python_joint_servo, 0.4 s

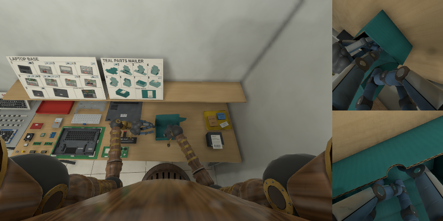R joints -4 -11 -18 89 -3 -58 -4, 490 -33 29, 33 14 -93, 83 43 36, 0, tips 0 27 160, 35 6 188, -1 36 191, -29 3 189. L joints -12 -7 25 85 55 -85 -103, 495 137 114, 15 -77 -62, -7 61 -79, 0, tips 0 -23 157, 32 -6 189, -1 -32 188, -33 -4 190. Torso joints 661. Base. Head 0 60. Camera 96 1 1109, 50 0 -87, 0 -100 0
right.servo_j([-0.071, -0.189, -0.322, 1.557, -0.054, -1.014, -0.076])
right.gripper.move(0.000)
right.move_thumb(0.000, 0.027, 0.160)
right.move_index(0.035, 0.006, 0.188)
right.move_middle(-0.001, 0.036, 0.191)
right.move_ring(-0.029, 0.003, 0.189)
left.servo_j([-0.209, -0.121, 0.433, 1.482, 0.960, -1.479, -1.797])
left.gripper.move(0.000)
left.move_thumb(0.000, -0.023, 0.157)
left.move_index(0.032, -0.006, 0.189)
left.move_middle(-0.001, -0.032, 0.188)
left.move_ring(-0.033, -0.004, 0.190)
torso.move(0.661)
base.move(0.000, 0.000, 0.000)
head.move(0.001, 1.050)

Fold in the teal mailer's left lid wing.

right.servo_j([-0.070, -0.178, -0.318, 1.523, -0.024, -1.005, -0.095])
right.move_thumb(0.000, 0.028, 0.158)
right.move_index(0.038, 0.003, 0.190)
right.move_middle(-0.001, 0.035, 0.190)
right.move_ring(-0.038, -0.001, 0.191)
left.servo_j([-0.197, -0.199, 0.349, 1.547, 1.023, -1.351, -1.404])
left.move_thumb(0.000, -0.027, 0.158)
left.move_middle(0.002, -0.033, 0.189)
torso.move(0.660)
head.move(-0.001, 1.049)
